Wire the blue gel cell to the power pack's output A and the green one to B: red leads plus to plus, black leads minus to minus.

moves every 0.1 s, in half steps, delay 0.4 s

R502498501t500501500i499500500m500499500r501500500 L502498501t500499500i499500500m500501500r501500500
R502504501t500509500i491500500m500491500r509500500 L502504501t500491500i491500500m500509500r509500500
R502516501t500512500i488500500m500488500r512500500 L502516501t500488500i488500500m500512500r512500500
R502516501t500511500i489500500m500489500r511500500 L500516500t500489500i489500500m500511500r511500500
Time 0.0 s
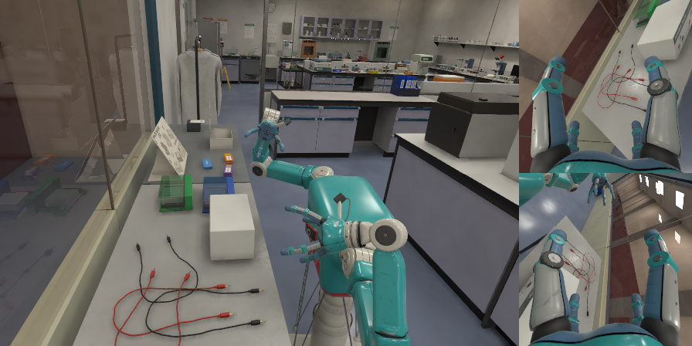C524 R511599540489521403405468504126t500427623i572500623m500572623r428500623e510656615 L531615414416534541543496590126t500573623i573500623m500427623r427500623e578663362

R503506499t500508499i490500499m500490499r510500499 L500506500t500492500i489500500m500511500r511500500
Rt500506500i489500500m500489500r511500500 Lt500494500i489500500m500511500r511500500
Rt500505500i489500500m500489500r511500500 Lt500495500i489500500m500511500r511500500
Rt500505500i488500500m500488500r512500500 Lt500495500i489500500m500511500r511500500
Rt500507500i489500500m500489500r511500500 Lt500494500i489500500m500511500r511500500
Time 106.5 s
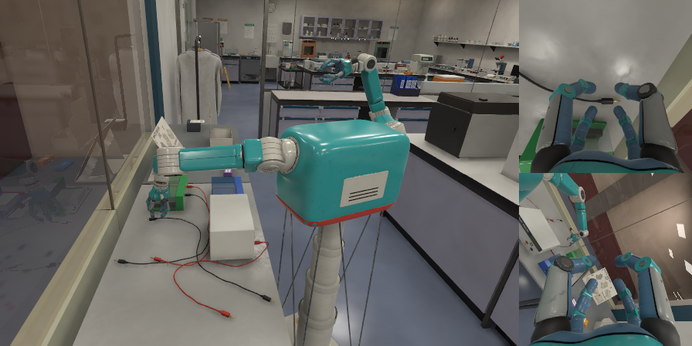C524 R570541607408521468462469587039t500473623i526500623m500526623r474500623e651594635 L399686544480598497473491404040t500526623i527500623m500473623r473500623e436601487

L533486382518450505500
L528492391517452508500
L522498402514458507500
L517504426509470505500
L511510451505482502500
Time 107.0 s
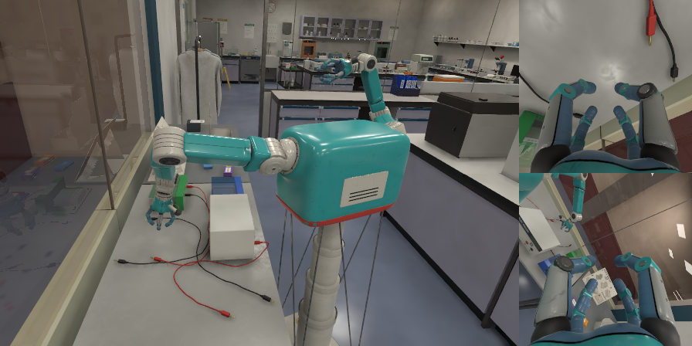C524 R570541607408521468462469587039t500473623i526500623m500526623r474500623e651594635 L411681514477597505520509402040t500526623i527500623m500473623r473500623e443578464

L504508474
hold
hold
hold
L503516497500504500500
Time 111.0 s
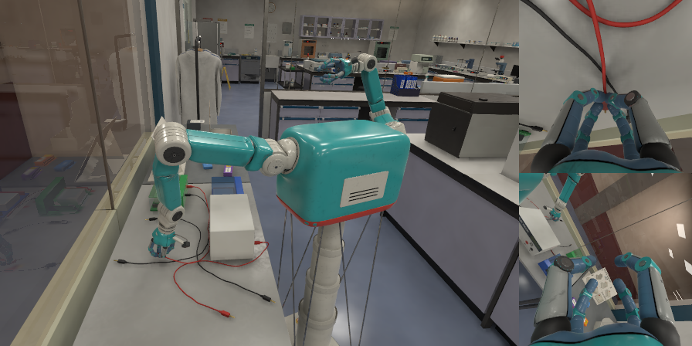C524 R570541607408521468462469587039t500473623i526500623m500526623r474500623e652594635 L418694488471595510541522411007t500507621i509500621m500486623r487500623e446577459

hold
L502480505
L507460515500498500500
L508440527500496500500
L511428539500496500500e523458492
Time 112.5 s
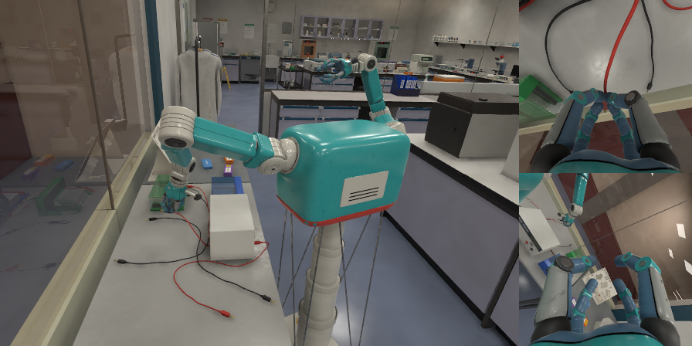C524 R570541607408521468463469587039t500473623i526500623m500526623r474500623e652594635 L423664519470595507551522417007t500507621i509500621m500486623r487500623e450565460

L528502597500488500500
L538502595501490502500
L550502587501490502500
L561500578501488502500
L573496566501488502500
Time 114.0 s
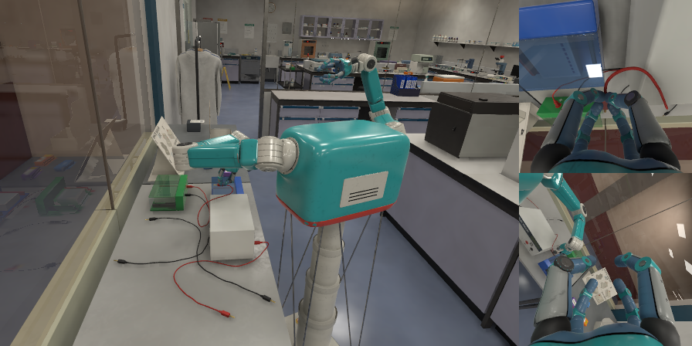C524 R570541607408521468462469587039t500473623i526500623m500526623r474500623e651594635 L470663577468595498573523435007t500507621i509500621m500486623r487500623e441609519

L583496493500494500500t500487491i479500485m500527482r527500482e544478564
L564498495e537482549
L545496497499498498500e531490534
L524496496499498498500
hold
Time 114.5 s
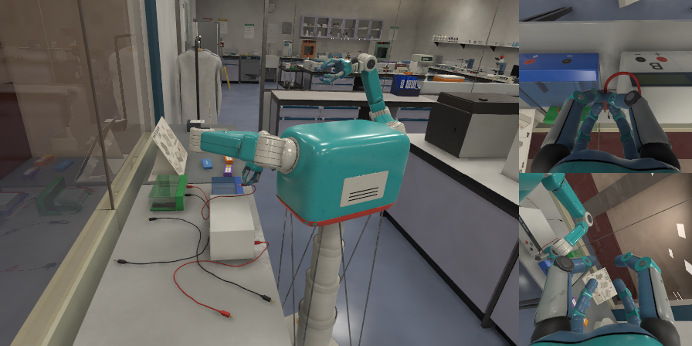C524 R570541607408521468462469587039t500473623i526500623m500526623r474500623e652594635 L496662578468595496577523440007t500507621i509500621m500486623r487500623e451601542

hold
hold
L498498516
L498500534
L497504552
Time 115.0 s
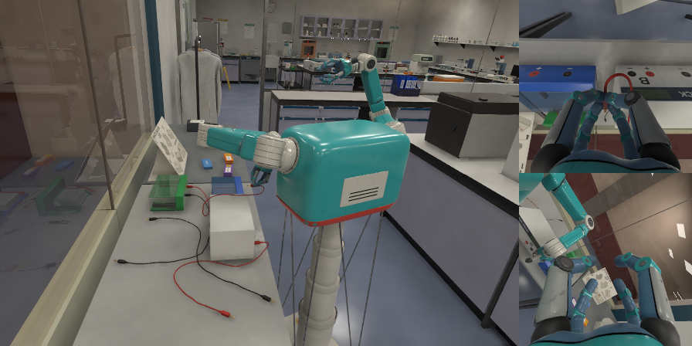C524 R570541607408521468462469587039t500473623i526500623m500526623r474500623e652594635 L505662577469595495578522442007t500507621i509500621m500486623r487500623e457598549

L496512563
L498522569
L499530571
L499534566t500486490i477500483m500529480r528500480
L499532557t500484488i474500480m500531477r531500477
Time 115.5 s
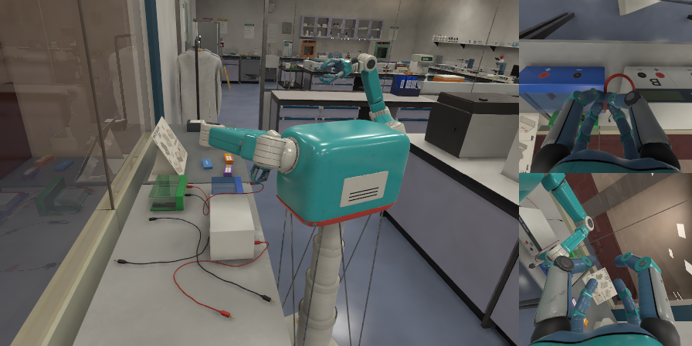C524 R570541607408521468462469587039t500473623i526500623m500526623r474500623e652594635 L504663586469595494578522442007t500507621i509500621m500486623r487500623e459599551

L502524543t500482487i472500477m500534474r533500474
L502516530
L500508515t500484488i475500480m500531477r531500477
Lt500488492i480500486m500526483r525500483
hold
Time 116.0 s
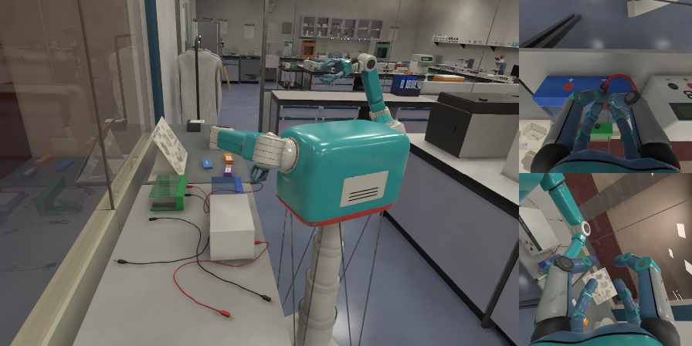C524 R570541607408521468462469587039t500473623i526500623m500526623r474500623e652594635 L503672604469595494578522442007t500507621i509500621m500486623r487500623e468604558

hold
hold
hold
B497500500
B487500500
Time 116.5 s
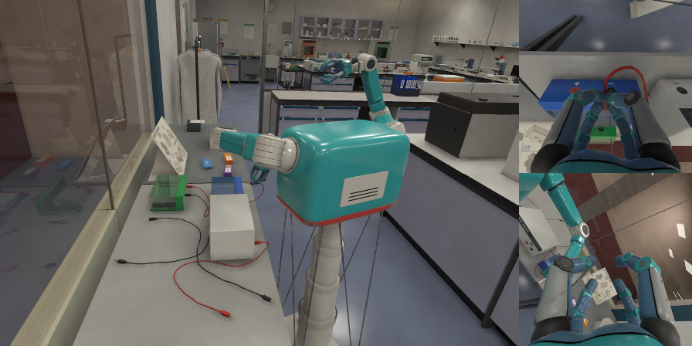C524 R570541607408521468462469587039t500473623i526500623m500526623r474500623e652594635 L503674607469595494578522442007t500507621i509500621m500486623r487500623e471605560

B472500500
B459500499
B453500498
B454500498
B461500498
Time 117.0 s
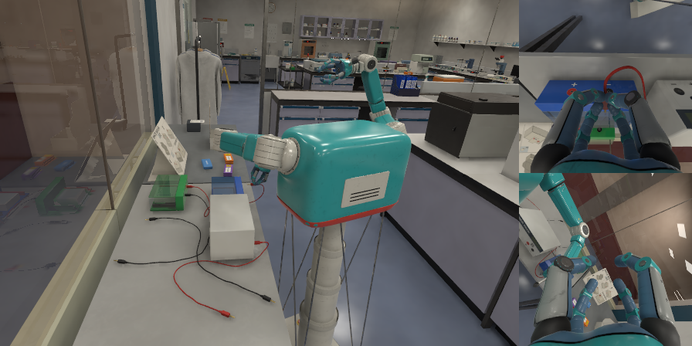C524 R570541606408521467462469587039t500473623i526500623m500526623r474500623e653594633 L504674605469595494578522442007t500507621i509500621m500486623r487500623e472605557

B474500498
hold
hold
hold
hold
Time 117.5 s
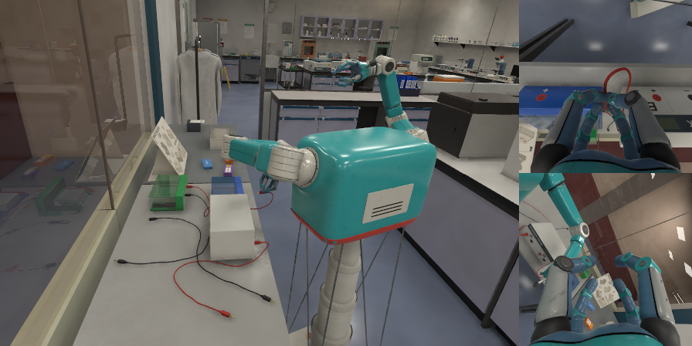C524 R582541582408521468462468587039t500473623i526500623m500526623r474500623e663594613 L515673582469595495578523442007t500507621i509500621m500486623r487500623e482605537

hold
hold
hold
B500500500
L500496491
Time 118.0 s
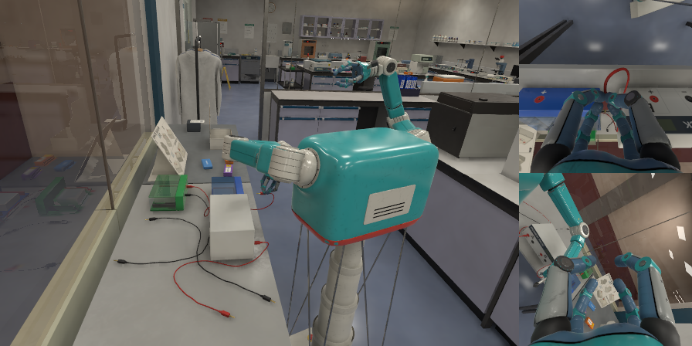C524 R583541582408521468463469587039t500473623i526500623m500526623r474500623e664594610 L516674582469595495578522442007t500507621i509500621m500486623r487500623e484605535

L502492471
L500488452
L499486430
L498484418
L499484415t500487491i479500485m500527482r527500482
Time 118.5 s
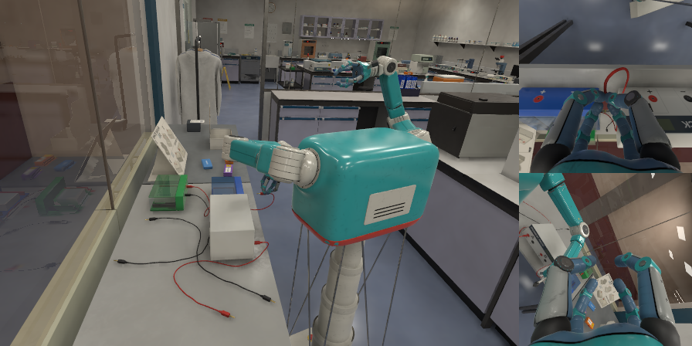C524 R583541582408521468463469587039t500473623i526500623m500526623r474500623e664594610 L516673580469595495578522442007t500507621i509500621m500486623r487500623e483605534

L500484423t500486490i477500483m500529480r528500480
L501488438t500485490i476500482m500530479r530500479
L500492461
L500494480
Lt500488492i480500486m500526483r525500483
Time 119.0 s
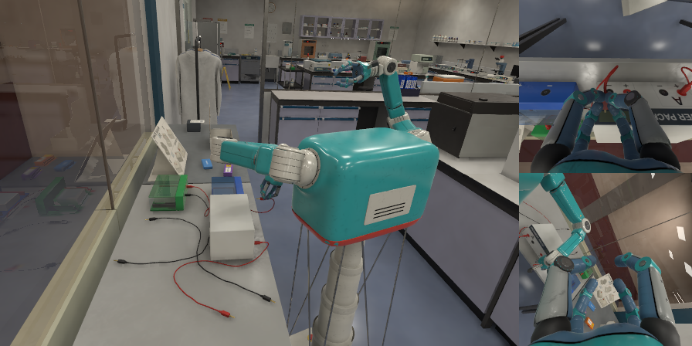C524 R583541582408521468463469587039t500473623i526500623m500526623r474500623e664594610 L516670561469595495578523442007t500507621i509500621m500486623r487500623e474604527

L502498499
hold
L501504497
L498520490e502506499
L496540482499500503500
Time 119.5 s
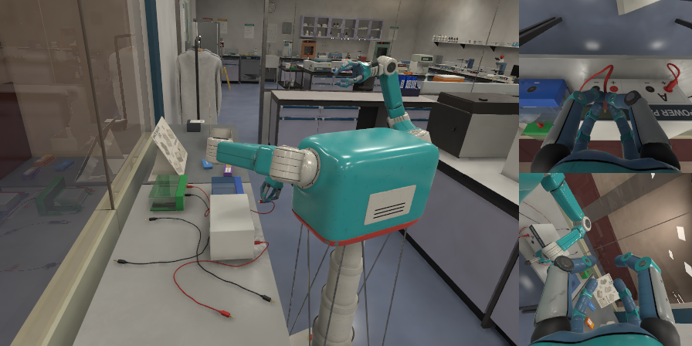C524 R583541582408521468463469587039t500473623i526500623m500526623r474500623e664594610 L516669554469595495578522442007t500507621i509500621m500486623r487500623e470604523

L496560476
L495570474501498502500
L493562479
L494546487500500500500
L495532494
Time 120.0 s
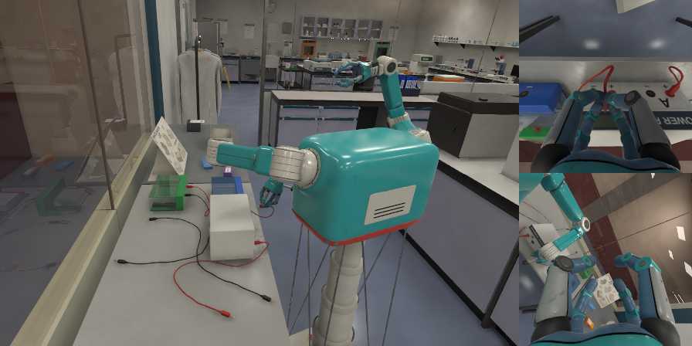C524 R583541582408521468463469587039t500473623i526500623m500526623r474500623e664594610 L515674552468595494578523442007t500507621i509500621m500486623r487500623e470606523

L497520497
hold
hold
hold
L495496498
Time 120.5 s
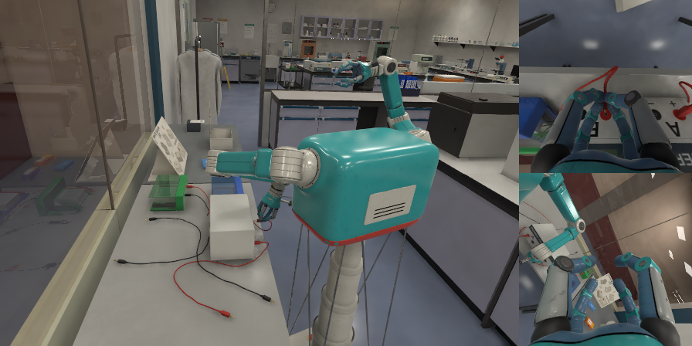C524 R583541582408521468463469587039t500473623i526500623m500526623r474500623e664594610 L513690548467594494578523442007t500507621i509500621m500486623r487500623e470615520

L489496496
L489496494
L489496494
L489496494
L489498496
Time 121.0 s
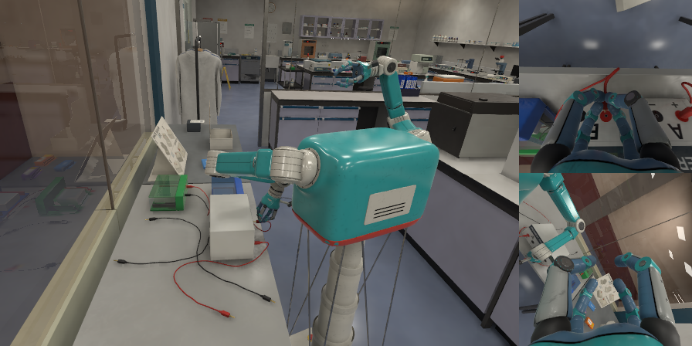C524 R583541582408521468463469587039t500473623i526500623m500526623r474500623e664594610 L512690548467594494578523442007t500507621i509500621m500486623r487500623e470616520

L490498498
L490498498
L492498497
L492498497
Lt500486490i477500483m500529480r528500480
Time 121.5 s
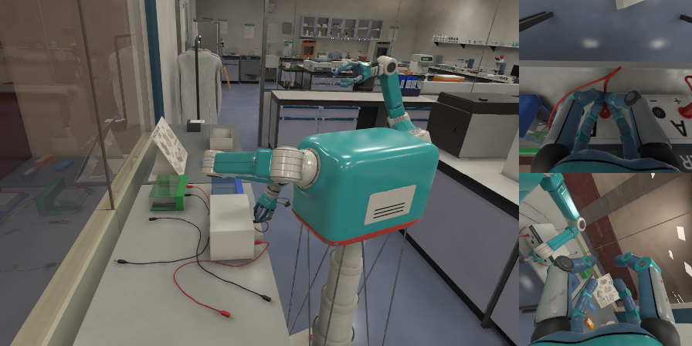C524 R583541582408521468463469587039t500473623i526500623m500526623r474500623e664594610 L509690547467594494578523442007t500507621i509500621m500486623r487500623e468615517

Lt500484488i474500480m500531477r531500477
Lt500482487i472500477m500534474r533500474
hold
L495498498
L488498497
L478498495
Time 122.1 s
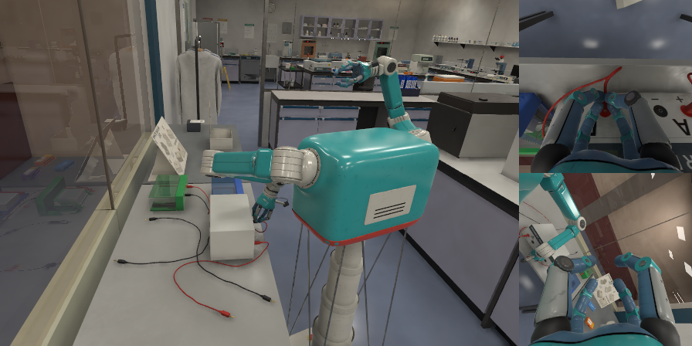C524 R583541582408521468463469587039t500473623i526500623m500526623r474500623e664594610 L508690546467594494578523442007t500507621i509500621m500486623r487500623e466614516

L471498494
L469498494e484486485
L471500494
hold
hold
L486498498501498502500
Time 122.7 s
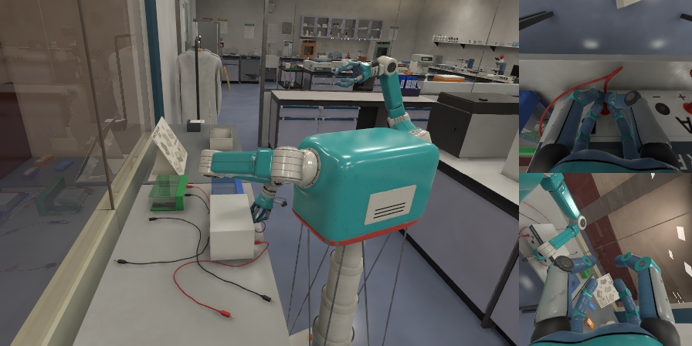C524 R583541582408520468463469587039t500473623i526500623m500526623r474500623e664594610 L506690546468595494578523442007t500507621i509500621m500486623r487500623e465613514

L493498499
L499498498501500502500
L504498498
L504498500500500500500
Lt500487491i478500484m500527481r527500481
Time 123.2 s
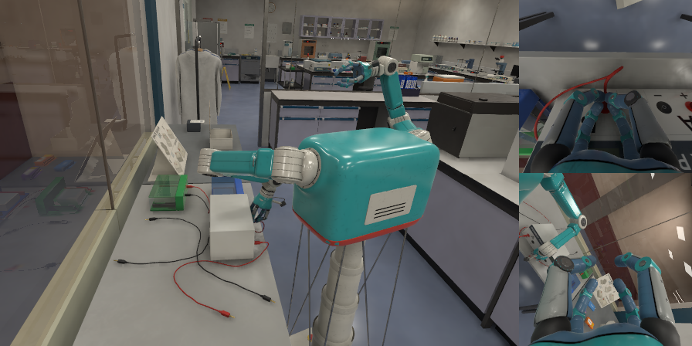C524 R583541582408520468463469587039t500473623i526500623m500526623r474500623e664594610 L505690546469595495578522442007t500507621i509500621m500486623r487500623e464612513

Lt500486490i477500483m500529480r528500480
Lt500484488i475500480m500531477r531500477
Lt500483488i474500479m500532476r532500476
Lt500491493i483500487m500523484r523500484
Lt500507499i502500497m500504495r503500495
Lt500518502i516500501m500489499r489500499
L504496500t500519503i519500502m500487500r486500500
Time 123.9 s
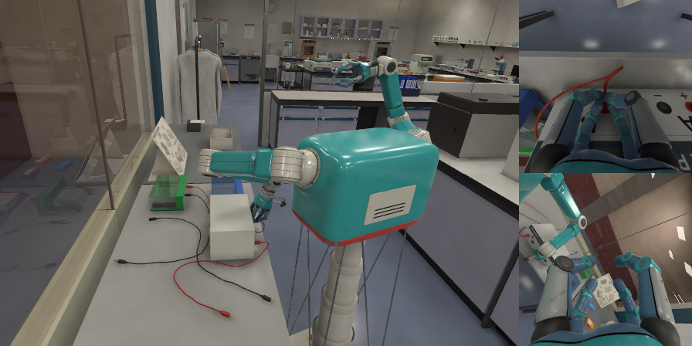C524 R583541582408521468463469587039t500473623i526500623m500526623r474500623e664594610 L505690546468595495578523442007t500507621i509500621m500486623r487500623e464613514

L506492499t500517503i518500503m500485501r485500501
L506488499t500506501i508500501m500492501r492500501
L509480500i502500501m500498501r498500501
L511470500
L509452500
L503432501
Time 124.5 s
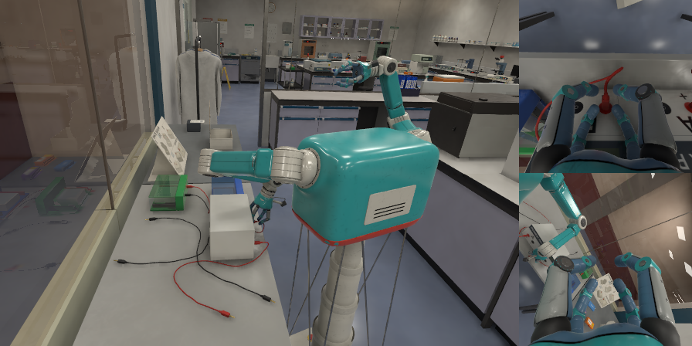C524 R583541582408521468463469587039t500473623i526500623m500526623r474500623e664594610 L506690546469595495578523442036t500525623i524500622m500476623r476500622e465613514

L492416506
L479404512e483434492
L461402524e482430484
L442408537500498500500e480432476
L426418545
